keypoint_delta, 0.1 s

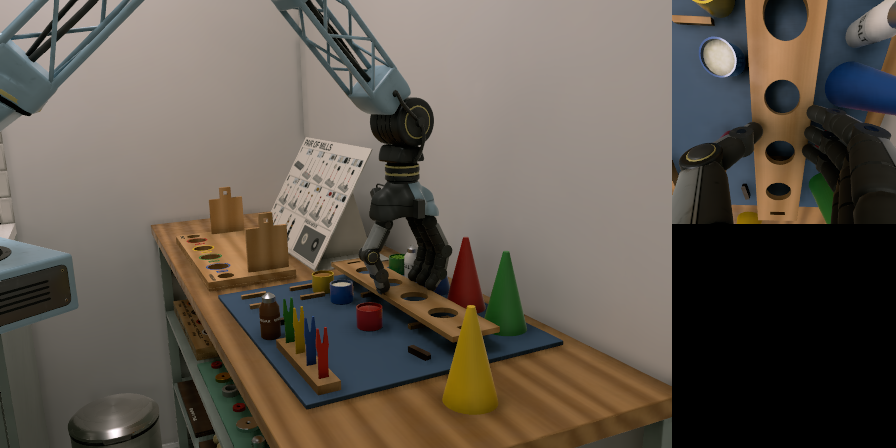R 108 344 1072, 0 100 0, 92 0 39, 56, tips 0 -41 176, 30 38 178, 0 38 178, -30 39 178. Base. Camera 411, -1 22 98, 100 4 0

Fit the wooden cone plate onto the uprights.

R500483500514501506487501494t500525493i500487497m500488497r500488497 B500500500
